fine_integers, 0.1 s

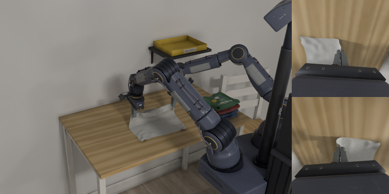R 570 65 84, 16 0 -99, -99 4 -16, 2. L 584 313 78, 16 1 -99, 99 -4 16, 2. Base. Camera -737 1049 985, 75 -46 -47, -51 -86 2
57049,6474,8353,-20911,21810,-1620,200,58418,31276,7775,21901,20951,1814,228,0,0,0

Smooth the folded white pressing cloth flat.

54386,6808,7983,-20742,22209,-1442,0,56425,31589,7279,22185,20855,1578,0,-1,-4,0
